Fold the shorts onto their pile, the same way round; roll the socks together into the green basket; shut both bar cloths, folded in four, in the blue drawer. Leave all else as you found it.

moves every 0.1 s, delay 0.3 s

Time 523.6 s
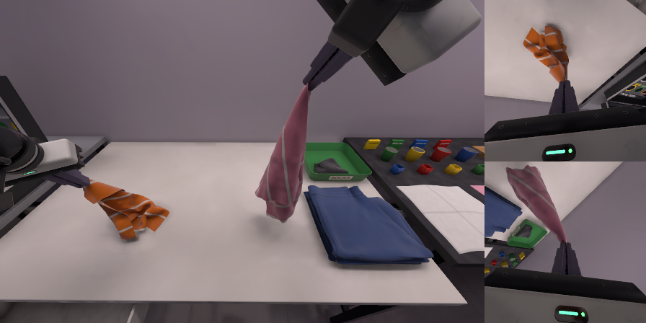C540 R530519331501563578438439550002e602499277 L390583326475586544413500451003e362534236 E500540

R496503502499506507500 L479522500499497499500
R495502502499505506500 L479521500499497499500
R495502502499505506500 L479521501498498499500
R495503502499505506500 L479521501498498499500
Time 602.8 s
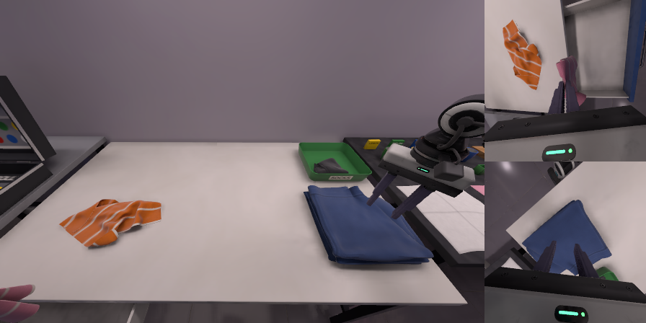C540 R594596315500600500429500571046e632535251 L356594264500596527500527404005e379552177 E500540

L485519487503499500500
L486518488502500501500
L491511493502500501500
hold
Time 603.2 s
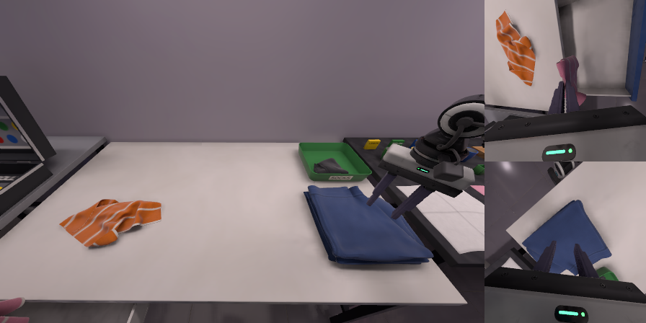C540 R594596315500600500429500571046e633535251 L350601260500595532500532405005e383555173 E500540

L500500500
hold
hold
hold
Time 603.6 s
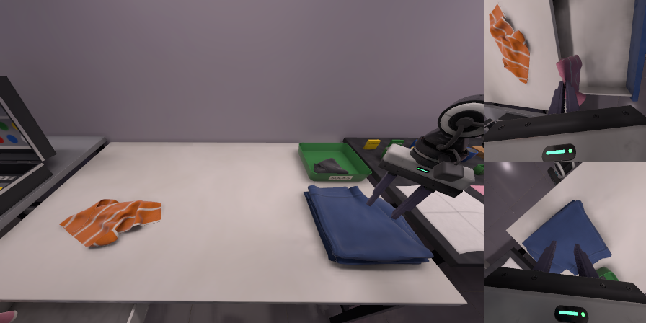C540 R594596315500600500429500571046e633535251 L346606256500594534500534406005e386556171 E500540

hold
hold
L500499501
hold
